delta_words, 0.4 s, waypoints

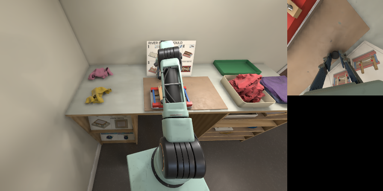R 149 634 742, 1 100 0, -87 1 49, 30. Base. Camera 670, 0 77 64, 100 0 0

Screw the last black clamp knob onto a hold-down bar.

R up 5 near 1 ccw 1 close 11 B500500500
